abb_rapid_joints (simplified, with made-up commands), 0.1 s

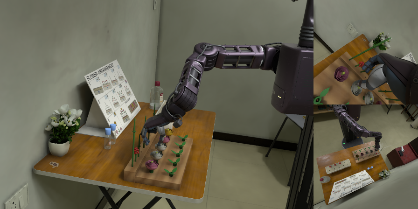R joints 91 -4 -115 75 60 -80 97, 546 75 127, -4 -19 -98, 98 -21 0, 29, tips 13 19 105, 20 60 105, 5 60 106, -9 33 56, -18 33 50. Torso joints 569. Base. Camera 559 1144 616, -1 -95 -31, -100 -1 7
MoveAbsJ [91.3,-4.4,-114.8,75.3,60.4,-79.9,97.1], v10, fine, tool0;
g_MoveTo 28.6;
Set_thumb [12.8,18.6,104.7];
Set_index [20.0,59.9,105.4];
Set_middle [5.2,59.7,105.8];
Set_ring [-8.5,33.5,55.6];
Set_little [-18.5,33.3,49.8];
Set_torso [569.2];
Set_base [0.0,0.0,0.0];

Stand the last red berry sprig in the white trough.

MoveAbsJ [91.2,-4.2,-114.6,74.5,60.2,-79.7,96.3], v40, fine, tool0;
Set_thumb [13.1,18.9,104.7];
Set_index [20.0,59.7,105.4];
Set_ring [-8.5,33.4,55.6];
Set_little [-18.0,33.4,49.0];
Set_torso [568.3];
Set_base [0.0,-0.1,0.0];
